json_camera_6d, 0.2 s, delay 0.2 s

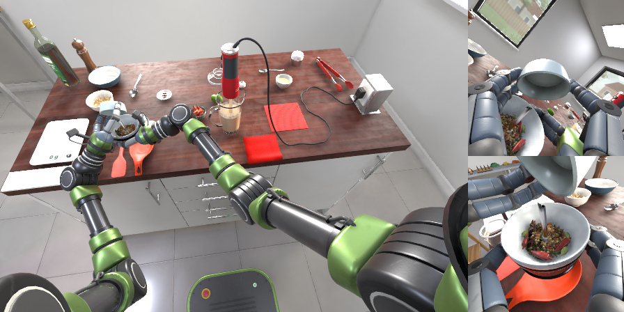R -382 -89 768, -87 -10 49, 38 -77 51, 99, tips 0 -58 145, 12 58 146, -12 58 147. L -392 -147 691, 12 -93 35, 76 -14 -63, 65, tips 0 39 145, 12 -42 146, -12 -44 147. Base. Head -9 56. Camera 696, 0 -56 -83
{"right": {"position": [-0.382, -0.089, 0.768], "rotation": [-0.327, -0.629, -0.706, 0.376, -0.771, 0.514], "gripper": 0.099, "thumb": [0.000, -0.058, 0.145], "index": [0.012, 0.058, 0.146], "middle": [-0.012, 0.058, 0.147]}, "left": {"position": [-0.392, -0.147, 0.691], "rotation": [-0.635, -0.345, -0.691, 0.763, -0.140, -0.631], "gripper": 0.065, "thumb": [0.000, 0.039, 0.145], "index": [0.012, -0.042, 0.146], "middle": [-0.012, -0.044, 0.147]}, "base": [0.000, 0.000, 0.000], "head": [-0.149, 0.979]}

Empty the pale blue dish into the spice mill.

{"right": {"position": [-0.381, -0.089, 0.768], "rotation": [-0.327, -0.629, -0.706, 0.376, -0.771, 0.513], "gripper": 0.084, "thumb": [0.000, -0.030, 0.144], "index": [0.012, 0.032, 0.147], "middle": [-0.012, 0.036, 0.148]}, "left": {"position": [-0.390, -0.148, 0.690], "rotation": [-0.635, -0.345, -0.691, 0.763, -0.140, -0.632], "gripper": 0.051, "thumb": [0.000, 0.013, 0.138], "index": [0.012, -0.019, 0.143], "middle": [-0.012, -0.020, 0.144]}, "base": [0.000, 0.000, 0.000], "head": [-0.149, 0.979]}
